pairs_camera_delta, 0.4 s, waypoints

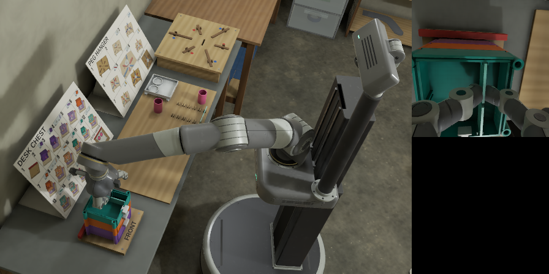R -339 203 1661, -5 53 85, 29 -80 52, 0, tips 0 -7 173, 30 95 176, 0 11 177, -30 95 176. Base. Camera 1608, 9 -63 -77

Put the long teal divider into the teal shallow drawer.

position x=+0 y=+0 z=-2 thumb thumb_x=+0 thumb_y=+0 thumb_z=+0 index index_x=+0 index_y=+0 index_z=+0 middle middle_x=+0 middle_y=+0 middle_z=+0 ring ring_x=+0 ring_y=+0 ring_z=+0 | base forward=+0 left=+0 turn_left=+0.0
